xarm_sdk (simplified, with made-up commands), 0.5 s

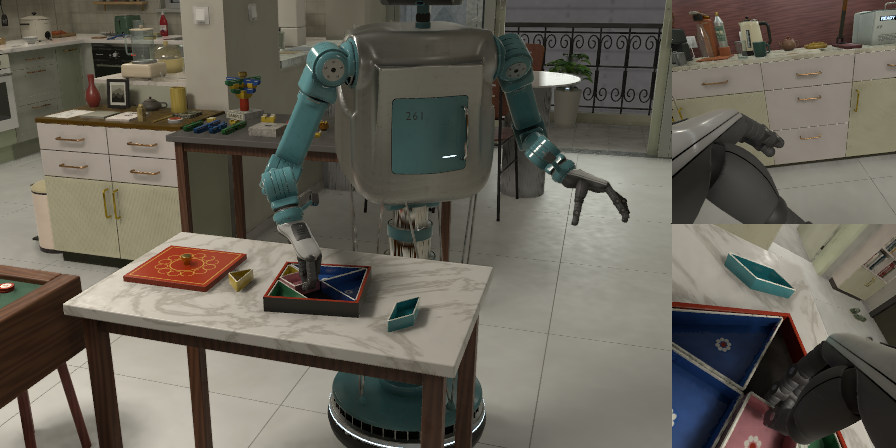R 393 -372 38, -11 0 -99, 96 25 -11, 0, tips 15 37 124, 24 50 126, 7 52 125. L 350 359 107, 61 -10 -78, -31 -94 -13, 96, tips 15 12 123, 21 -106 124, 4 -106 125. Base. Camera 1835 -655 668, -92 22 -32, 24 97 -1
right.set_servo_cartesian([393.0, -372.0, 38.3, -173.9, -1.7, 104.3])
right.set_gripper_position(0)
right.move_thumb(14.8, 37.1, 123.9)
right.move_index(24.3, 49.9, 125.5)
right.move_middle(6.6, 52.1, 124.9)
left.set_servo_cartesian([349.7, 358.6, 106.9, -170.9, -37.4, -23.8])
left.set_gripper_position(850)
left.move_thumb(15.2, 12.0, 123.1)
left.move_index(21.2, -105.6, 124.2)
left.move_middle(4.1, -106.2, 125.3)
base.move(0.0, 0.0, 0.0)

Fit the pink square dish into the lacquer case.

right.set_servo_cartesian([392.9, -371.9, 32.2, -173.9, -1.7, 104.3])
right.move_thumb(14.8, 40.6, 122.9)
right.move_index(23.8, 47.9, 125.0)
right.move_middle(6.6, 50.6, 124.4)
left.set_servo_cartesian([349.8, 358.5, 106.7, -170.9, -37.4, -23.8])
